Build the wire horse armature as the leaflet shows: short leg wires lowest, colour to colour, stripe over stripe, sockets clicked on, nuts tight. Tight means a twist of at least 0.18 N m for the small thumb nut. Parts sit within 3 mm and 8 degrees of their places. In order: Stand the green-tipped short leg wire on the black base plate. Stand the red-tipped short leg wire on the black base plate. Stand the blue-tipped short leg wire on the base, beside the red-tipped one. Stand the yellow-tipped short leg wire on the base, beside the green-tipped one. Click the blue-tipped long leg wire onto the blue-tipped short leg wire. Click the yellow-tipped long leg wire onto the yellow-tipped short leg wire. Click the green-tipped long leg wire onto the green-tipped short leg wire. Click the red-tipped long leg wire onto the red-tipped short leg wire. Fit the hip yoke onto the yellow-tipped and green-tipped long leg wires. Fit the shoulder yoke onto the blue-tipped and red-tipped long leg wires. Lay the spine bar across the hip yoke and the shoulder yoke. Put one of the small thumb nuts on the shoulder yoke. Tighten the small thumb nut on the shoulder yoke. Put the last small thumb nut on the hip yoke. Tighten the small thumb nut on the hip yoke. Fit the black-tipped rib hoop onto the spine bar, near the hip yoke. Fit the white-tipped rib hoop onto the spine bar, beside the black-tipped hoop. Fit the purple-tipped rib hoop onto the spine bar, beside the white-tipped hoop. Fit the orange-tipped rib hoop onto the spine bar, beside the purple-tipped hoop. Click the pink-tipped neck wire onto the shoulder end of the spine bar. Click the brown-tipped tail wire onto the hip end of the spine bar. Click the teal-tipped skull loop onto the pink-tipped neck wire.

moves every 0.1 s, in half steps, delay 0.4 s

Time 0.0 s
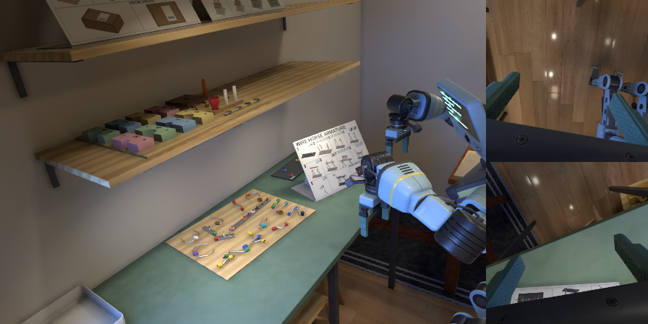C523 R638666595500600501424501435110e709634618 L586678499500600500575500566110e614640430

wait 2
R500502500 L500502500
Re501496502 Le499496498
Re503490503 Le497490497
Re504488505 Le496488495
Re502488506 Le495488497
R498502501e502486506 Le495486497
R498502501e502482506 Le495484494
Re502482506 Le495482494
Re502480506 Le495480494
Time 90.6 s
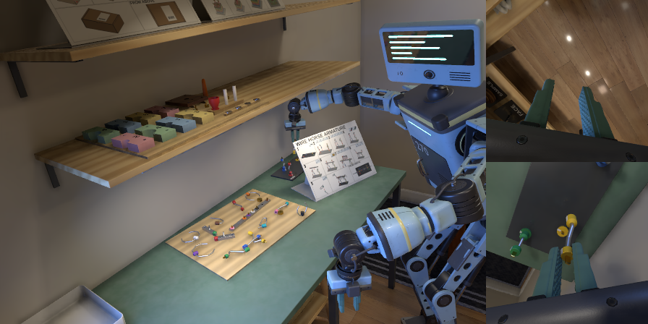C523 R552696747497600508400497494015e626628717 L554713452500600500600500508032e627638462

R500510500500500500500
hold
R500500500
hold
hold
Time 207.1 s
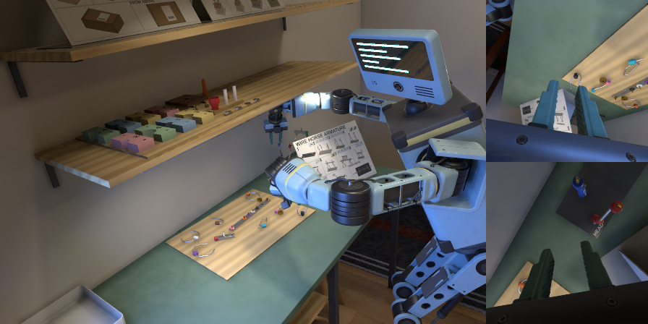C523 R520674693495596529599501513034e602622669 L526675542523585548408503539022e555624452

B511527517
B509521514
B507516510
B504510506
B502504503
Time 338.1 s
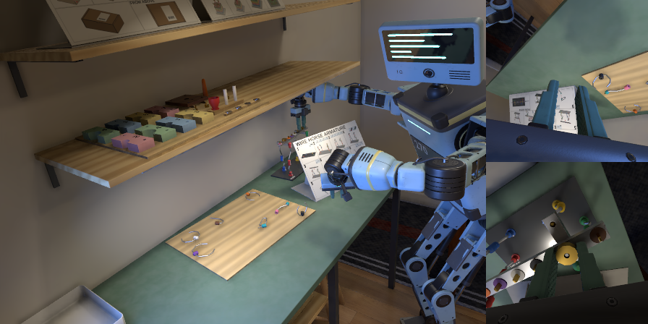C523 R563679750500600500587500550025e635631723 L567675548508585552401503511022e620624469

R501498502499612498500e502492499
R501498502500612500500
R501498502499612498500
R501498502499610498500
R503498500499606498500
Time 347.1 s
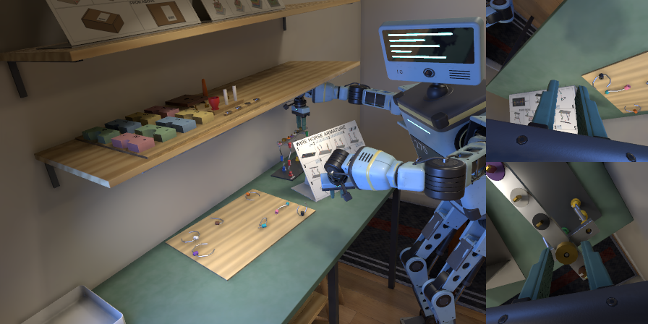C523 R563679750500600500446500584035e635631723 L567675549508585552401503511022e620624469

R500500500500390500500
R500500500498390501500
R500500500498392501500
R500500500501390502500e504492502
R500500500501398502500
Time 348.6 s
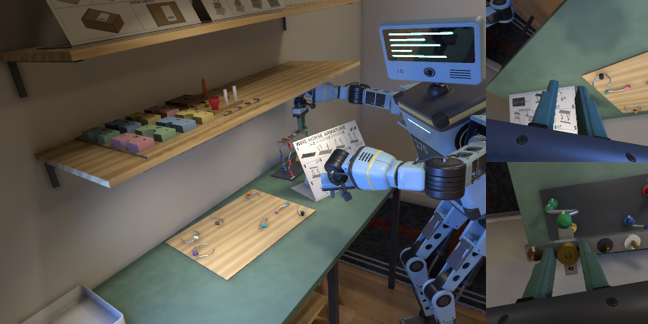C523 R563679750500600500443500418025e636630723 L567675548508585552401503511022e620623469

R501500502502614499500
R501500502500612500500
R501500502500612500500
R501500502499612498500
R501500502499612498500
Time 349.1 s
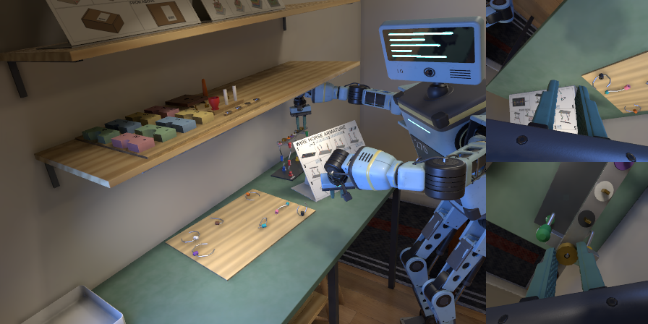C523 R563679750501600500400501503024e635631723 L567675548508585552401503511022e620623469

R501498502500612497500e502494499
R501498502500612497500
R501498502499612498500
R501498502500608500500
R501498502500590500500
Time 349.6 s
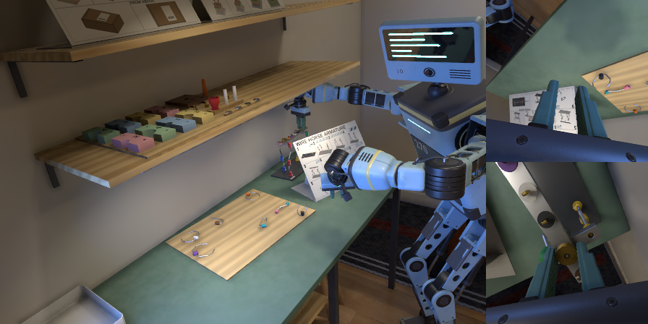C523 R563679750500600499451500587024e635631723 L567675548508585552401503511022e620623469

R501498502500572500500
R501498502499562498500
R501498502499558498500
R501498502500556500500
R501498502500558500500
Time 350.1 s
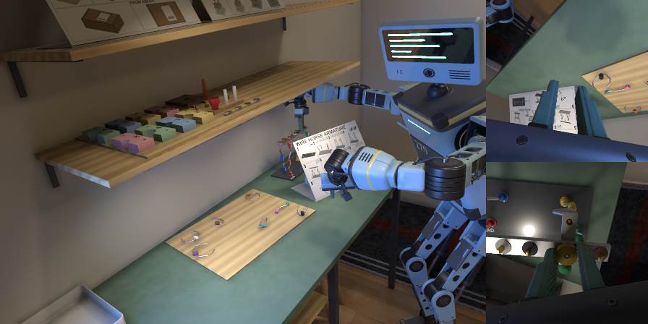C523 R563679750500600500540500591024e635631723 L567675548508585552401503511022e620624469

R501498502500558500500
R501498502500558500500
R501498502500558500500
R501498502500558500500
R501498502500558500500
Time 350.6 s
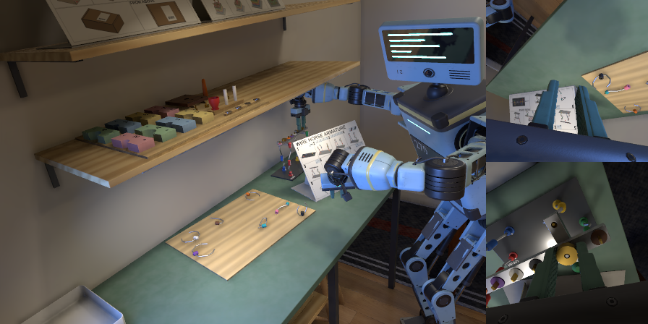C523 R563679750500600500579500562024e635631723 L567675548508585552401503511022e620624469

R501498502500556500500
R500498500500544500500e503492500
R500500500500496500500
hold
hold
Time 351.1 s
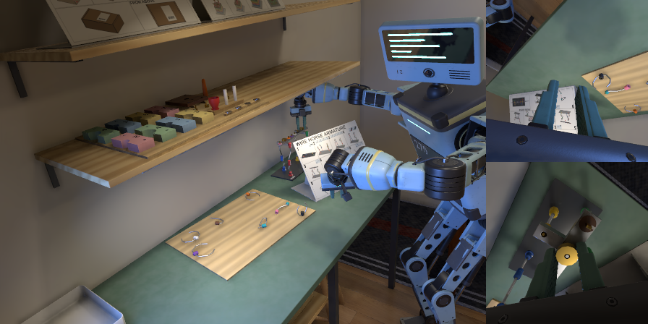C523 R563679750500600500600500508024e635632723 L567675549508585552401503511022e620624469

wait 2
R502500499500504500500
R502500499500512500500
R500500500500516500500
R500500500500518500500
hold
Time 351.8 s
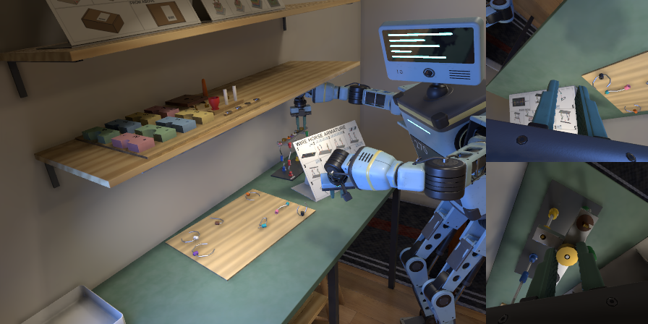C523 R563679750499600500600501504024e636631723 L567675549508585552401503511022e620624469

hold
hold
R500500500500502500512 L500500500500500500503
hold
hold
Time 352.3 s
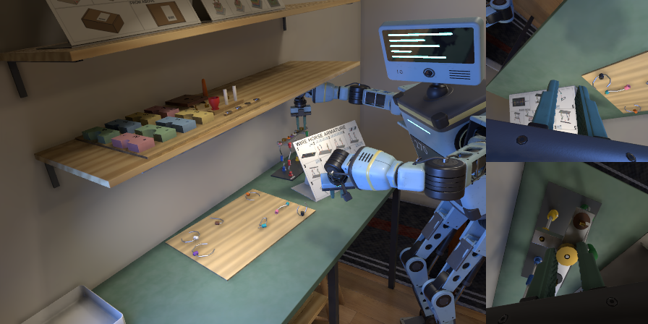C523 R563679750499600500600501494024e636631723 L567675548508585552401503511022e620624469

hold
R500490500 L497506505497502503500
R500470500 L492518512493508504500
R499466493496498501500 L485530520484512506500
R496482480489494506500 L480542529478518508500
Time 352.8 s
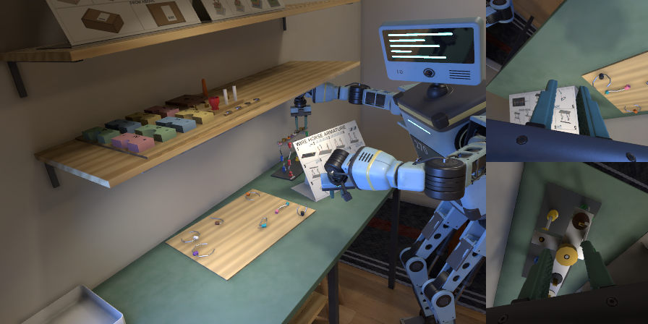C523 R563679750499600500600501493036e636631723 L567675548508585552401503511025e620624469

R494496464482490510500 L474548534475520510500
R492500450475486513500 L474552534475520510500
R490498441470484517500 L474550534475520510500
R490494438470484517500 L475548533475520510500
R490494438470484517500 L474546534475522510500e470500577
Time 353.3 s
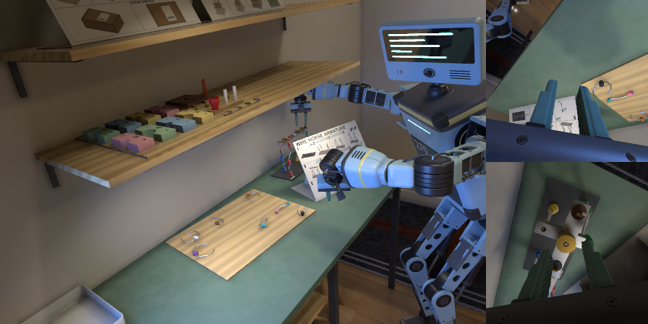C523 R563674748498600497600502495036e636629724 L564681552509590542402500520025e614624476

R492496440468484518500 L473548533475522510500e472502583
R492494440468484518500 L474544532478518511500
R492492440468482518500 L478538526479516509500
R492490440470482517500 L482530520485512507500
R492486440470484517500 L487520516489508506500
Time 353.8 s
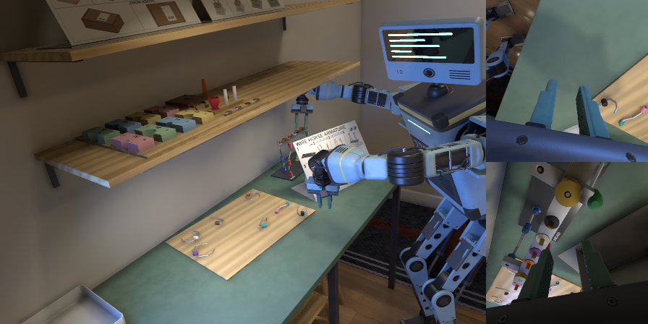C523 R560673733486595471598516507036e641631726 L557695562507598518408499539025e604625496

R493482438470484517500 L494512508493506504500
R494478440470484517500
R493474441468482518500 L498500501
R493472441468482518500
R494470443470484517500 L500500500
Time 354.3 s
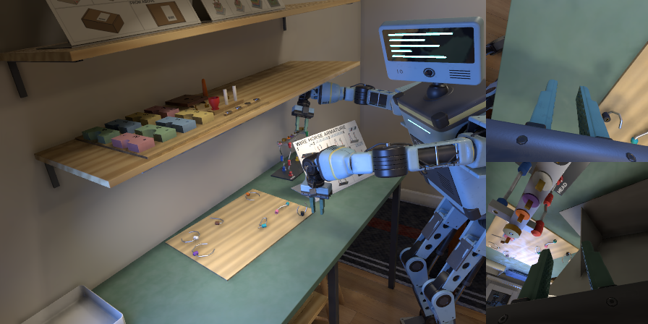C523 R558671718480581445593533514036e644634727 L552703568501600502413500550025e600628512

R496466441470484517500
R496460441470482517500
R497456443470482517500
R497454443469484515500
R498452444470484517500
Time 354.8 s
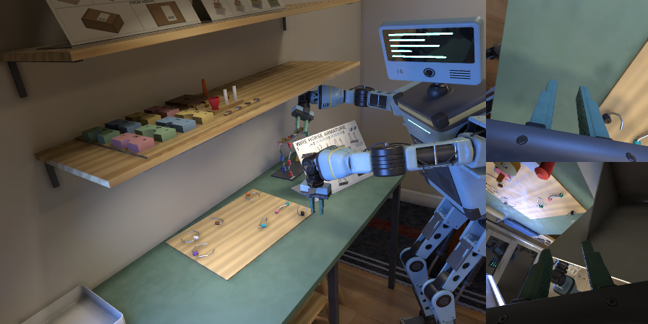C523 R557664700479556420583553516036e644636727 L551704569501600500415501552025e600628513

R498450444470482517500
R497450446470482517500
R495450444470484517500
R497450446470484517500
R499452452471484516500
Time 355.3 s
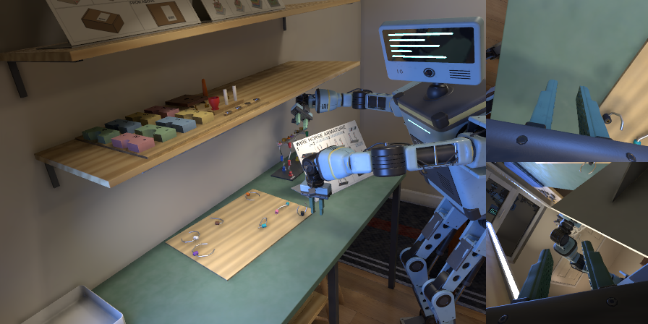C523 R556652685486529405572569510036e640639725 L551704569501600500414501552025e600628513

R500460459475486513500
R499470467480490511500
R499480477487494506500
R500488487493496504500
R501494494
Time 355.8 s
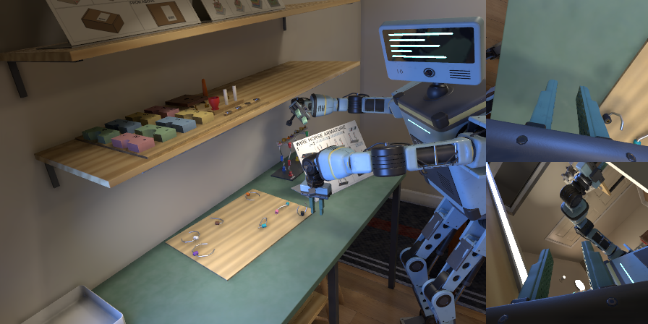C523 R555639670499501400559581500036e633643721 L551704569501600500414501552025e600628513

R500498500498500501500
hold
hold
B501501496
B502503484
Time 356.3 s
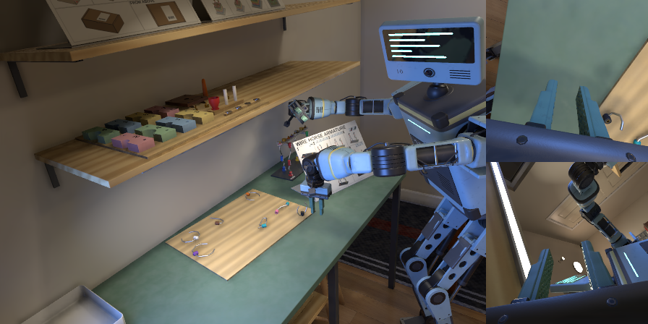C523 R555634665506490401555584494036e630645718 L551704569501600500414501552025e600628513

B504507467
B507510451
B509512440
B510513434
B509513434
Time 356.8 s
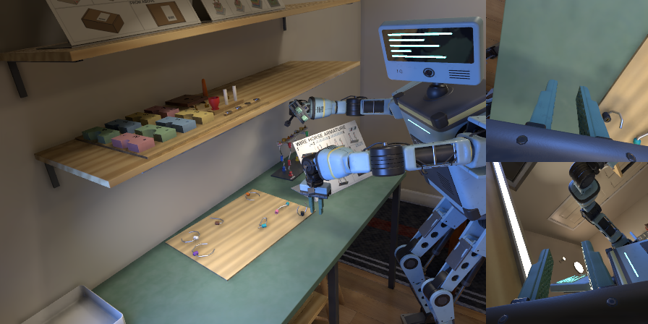C523 R556634666505489401554584493036e632646719 L551704570501600500415501553025e598628514

B509512439
B507510448
B505507462
B503504479
hold
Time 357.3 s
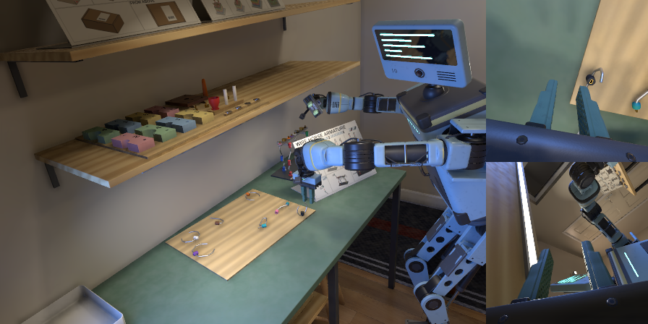C523 R571634686484489402552584483036e658646722 L546704593501600499427501569025e580628530

hold
hold
hold
hold
L500522497
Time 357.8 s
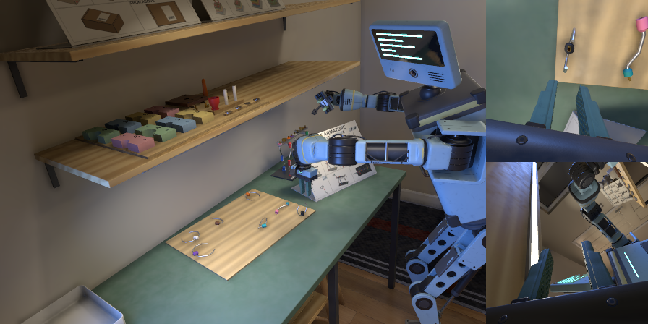C523 R583634698470489405549584475036e672646722 L545704609500600499438501579025e571628541

L501544494500498500500
L501558494
L500556497
L502548499
L500532500
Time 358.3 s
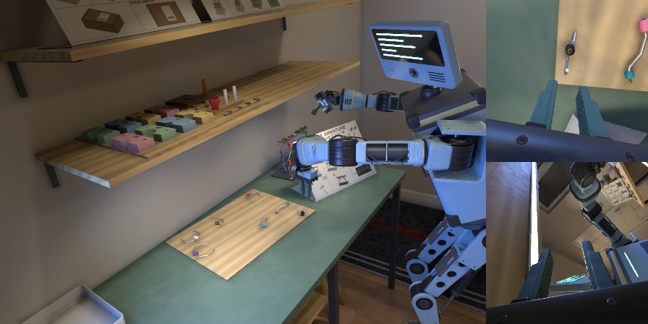C523 R583634698470489405549584475036e671645722 L546707609500600499438501578025e572629540

L500516500
hold
hold
hold
L500500500500500500475
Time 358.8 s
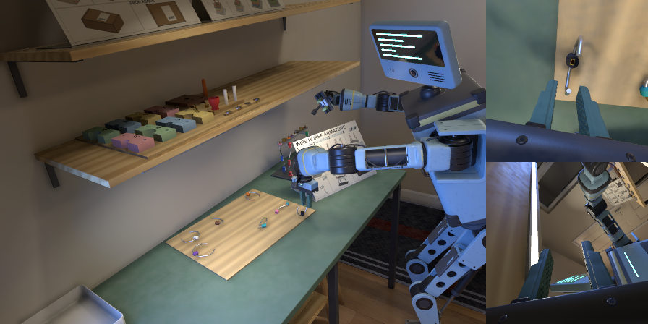C523 R583634698470489405549584475036e671646722 L545719608500600499437501578025e572637542

hold
hold
hold
hold
hold
hold
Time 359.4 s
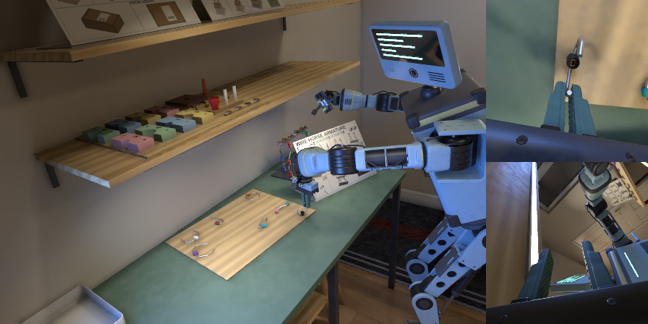C523 R583634698470489405549584475036e671646722 L546719608500600499437501578006e572637542

hold
L500476500e499478498
L498450501500502503500
L499438508500510510500
L504446515498520517500
L504454520498526523500
L506466523496528524500
L506472523498526525500
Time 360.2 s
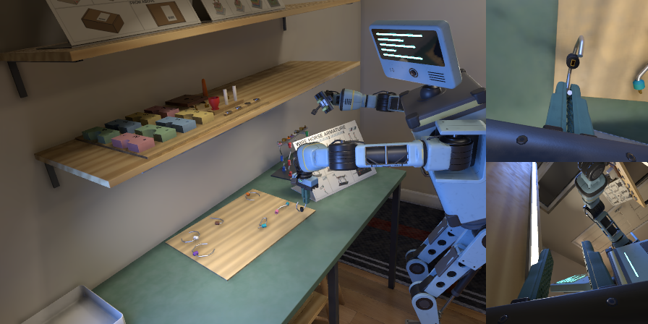C523 R583634698470489405549584475036e671645722 L545714608499600499438500578004e572633541

L503474523498526525500
L503472523499528524500e507464512
L506472523499528524500
L506472523499526524500
L505470525498526525500
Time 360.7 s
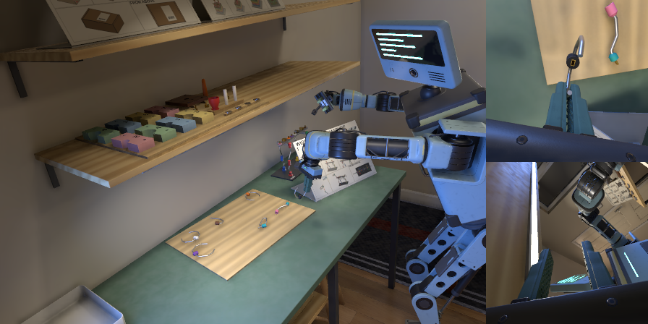C523 R583634698470489405549584475036e671645722 L547702614477597500460490591004e573624543

L505472525498528525500
L508472525499528524500
L506470526499528524500
L505470525498526525500e512472511
L508472525498526525500e514468514
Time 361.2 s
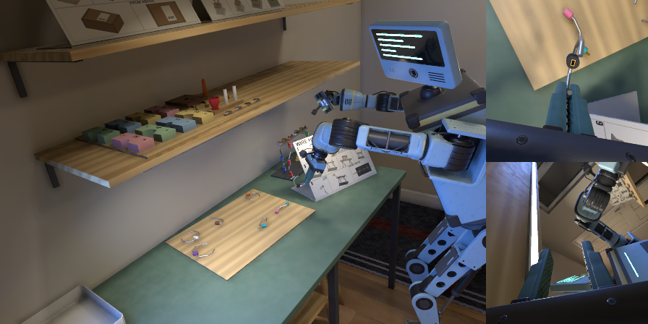C523 R583634698470489405549584475036e671646722 L548695620458591506484486598004e575615546

L508472525499528524500
L508472525499528524500
L506466526499528524500
L509470526498526525500
L509470526498526525500
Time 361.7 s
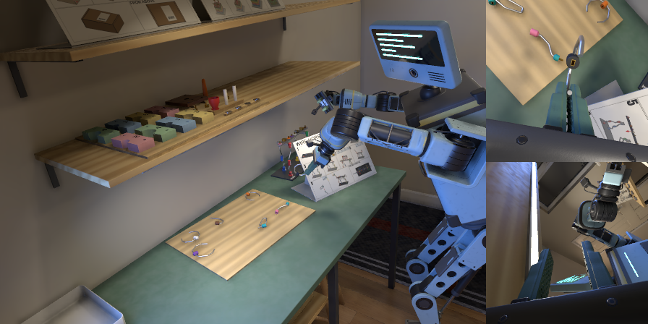C523 R583634698470489405549584475036e671645722 L550687628440578519515488598004e578608550

L509470526499528524500e512478508
L509470526499528524500
L509470526499528524500
L510470528499528524500
L510468528500526526500
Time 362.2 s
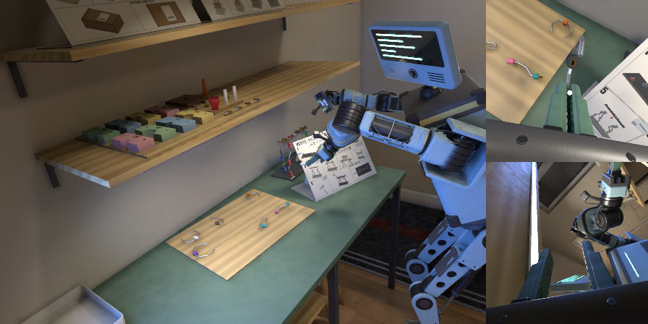C523 R583634698470489405549584475036e671646722 L552678635430563534541497591004e580603552

L512470527499526527500e509484505
L510470525498528525500e508486504
L512468527499528524500e507484499
L512470527499528524500e504490499
L512470527499526524500
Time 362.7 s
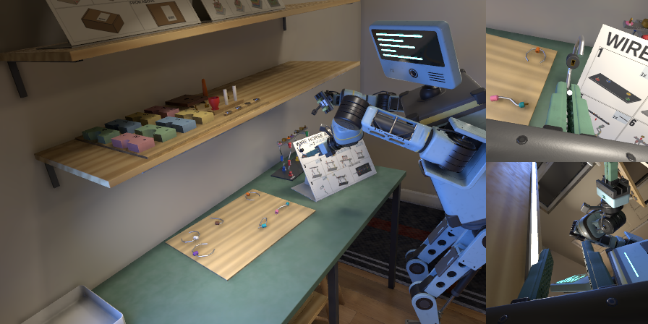C523 R583634698470489405549584475036e671646722 L555670642428547551562510578004e582599553

L514470527499528524500
R499502498 L514470527499528524500
R491502489506498498500 L513470525499528524500e503492497
R483504480513498497500 L513470525499526524500
R475508469522498495500 L513470525498528525500
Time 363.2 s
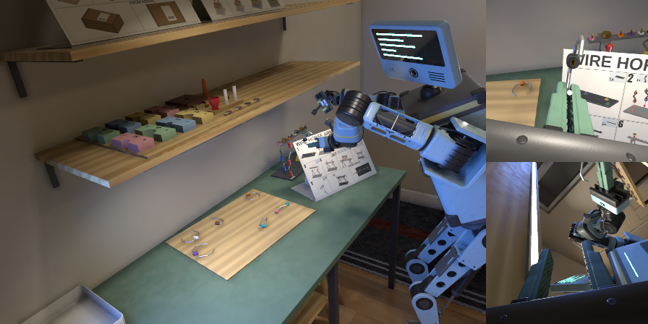C523 R583634698470489405549584475036e671645722 L558661649434532568575528559004e584596553

R470512460526496494500 L514470527498528525500
R466512456529494494500 L515470524499528524500
R464512457529496494500 L515472524501526523500e498500494
R469508466525496495500 L512476521499524521500
R477506472519496495500 L512480518500520518500
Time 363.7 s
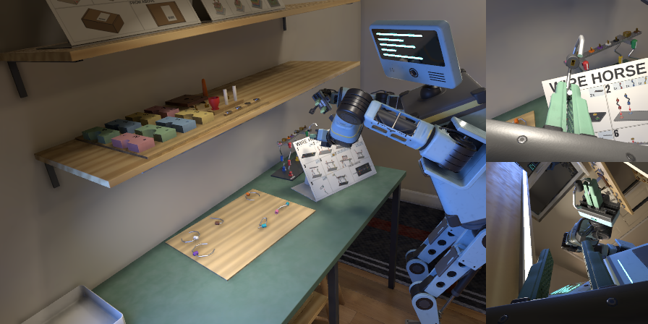C523 R579635693472501404552585486036e668644722 L562653657448520583579548538004e584594552

R483506480515498496500 L510484512500514513500
R487506485510500497500 L506490508499510508500
hold
R499500498 L501498502
hold
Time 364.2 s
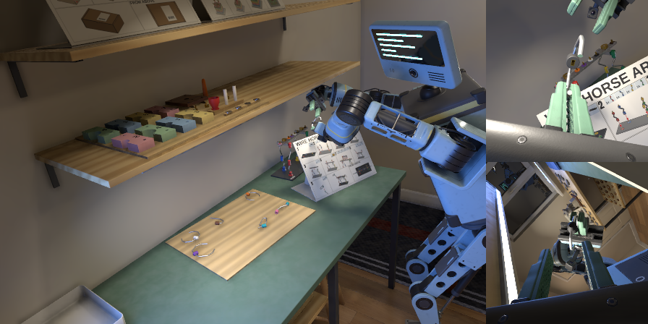C523 R571638683477524406556583507036e659640719 L565647662463513592575563521004e584594550

hold
R500510482500502497500
R498520463501504494500
R495524453501506494500
R493520451502504496500
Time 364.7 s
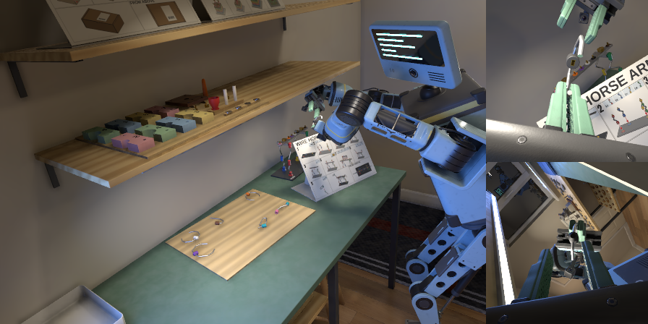C523 R570638682477527406556582510036e657639719 L566646663466512593574565518004e583594549

R493516459
R493508472
R496504485
hold
hold
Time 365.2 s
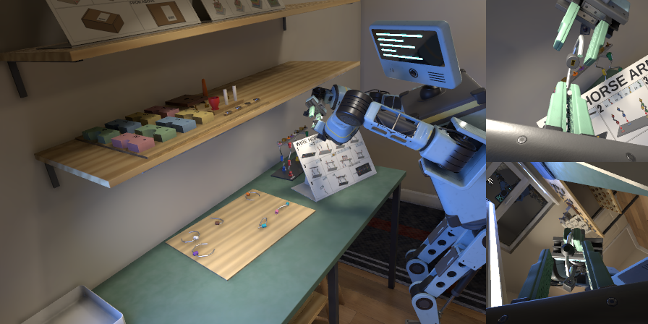C523 R570643673475528407559580508036e659641719 L566646663466512593574565518004e583594549

hold
R500500500500500500464
hold
hold
hold
hold
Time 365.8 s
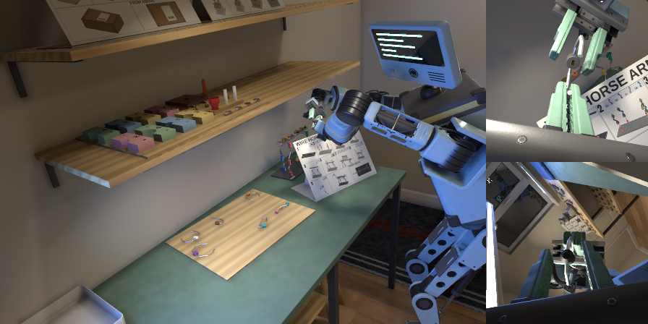C523 R569644669475529407560580509036e659642719 L566646663466512593574565518004e583594550

hold
hold
hold
L500500500500500500517
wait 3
L504498489
L510496465e498486476
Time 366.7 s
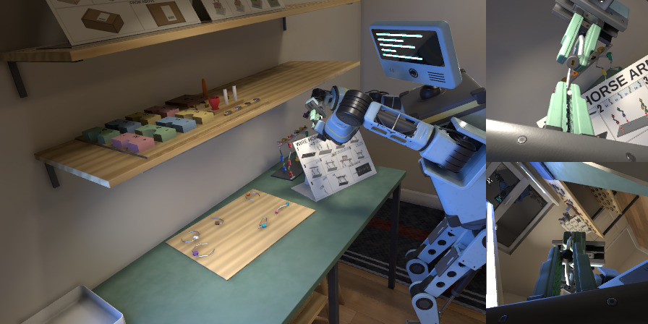C523 R569644669475529407560580509015e659642719 L566646663466512593574565518006e583594550

R498500510503502503500 L506500438502494499500e486494452
R494504528508506509500 L491514417505486496500e475512438
R488508549513510515500 L469530409508478494500e464538431
R482510569519514520500 L453540412508472491500e460558429
R479514585523516522500 L446544415508468491500e461574434
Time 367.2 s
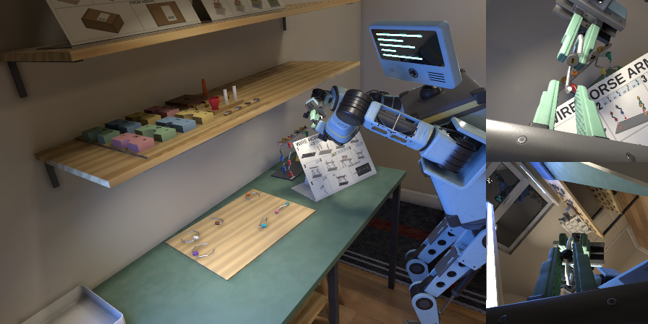C523 R569644669475528407560580509015e659642719 L567646660466512593574565518021e583593547

R479520595525516524500 L444548414508466491500e469574435
R479526597526516522500 L446548415508468491500e476576437
R477522602529516523500 L443542415509468492500
R474528594529514520500 L444548414510466490500
R469528582529512520500 L446546412508468488500
